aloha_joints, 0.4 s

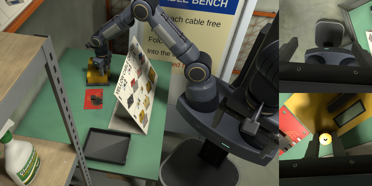R joints 64 32 -11 83 0 46 5, 208 -665 81, 0 0 -100, -97 -23 0, 23. L joints -32 25 3 54 -19 111 30, 437 90 510, 0 0 -100, 0 -100 0, 110. Torso joints 577. Base. Camera 828 98 987, -52 -42 -74, -66 75 4
[-0.554, 0.439, 0.056, 0.951, -0.332, 1.940, 0.516, 1.00, 1.117, 0.560, -0.191, 1.454, -0.005, 0.802, 0.081, 0.21, 0.577, 0.000, 0.000, 0.000]

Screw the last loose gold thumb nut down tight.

[-0.554, 0.440, 0.056, 0.950, -0.332, 1.940, 0.516, 1.00, 0.973, 0.586, -0.408, 1.452, 0.170, 0.807, 0.854, 0.00, 0.577, 0.000, 0.000, 0.000]
